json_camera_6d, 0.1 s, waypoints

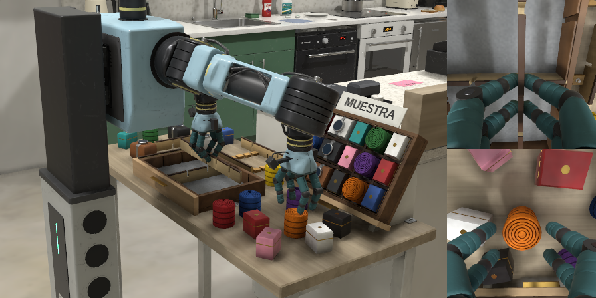R 174 125 1444, -1 95 32, -55 -27 79, 55, tips 19 -36 131, 19 35 131, -19 35 131, -19 -35 131. L -47 18 1773, 2 93 36, 83 -21 51, 0, tips 19 7 130, 19 -9 131, -19 -9 130, -19 6 130. Base. Camera 662, 1 -95 -32
{"right": {"position": [0.174, 0.125, 1.444], "rotation": [-0.832, 0.168, -0.528, -0.554, -0.269, 0.788], "gripper": 0.055, "thumb": [0.019, -0.036, 0.131], "index": [0.019, 0.035, 0.131], "middle": [-0.019, 0.035, 0.131], "ring": [-0.019, -0.035, 0.131]}, "left": {"position": [-0.047, 0.018, 1.773], "rotation": [-0.555, -0.291, 0.779, 0.832, -0.213, 0.513], "gripper": 0.000, "thumb": [0.019, 0.007, 0.130], "index": [0.019, -0.009, 0.131], "middle": [-0.019, -0.009, 0.130], "ring": [-0.019, 0.006, 0.130]}, "base": [0.000, 0.000, 0.000]}

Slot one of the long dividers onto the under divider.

{"right": {"position": [0.173, 0.125, 1.444], "rotation": [-0.832, 0.169, -0.528, -0.554, -0.269, 0.788], "gripper": 0.055, "thumb": [0.019, -0.036, 0.131], "index": [0.019, 0.036, 0.131], "middle": [-0.019, 0.036, 0.131], "ring": [-0.019, -0.036, 0.131]}, "left": {"position": [-0.047, 0.024, 1.774], "rotation": [-0.555, -0.290, 0.779, 0.831, -0.213, 0.513], "gripper": 0.000, "thumb": [0.019, -0.017, 0.116], "index": [0.019, 0.030, 0.101], "middle": [-0.019, 0.029, 0.101], "ring": [-0.019, -0.028, 0.104]}, "base": [0.001, 0.000, -0.001]}
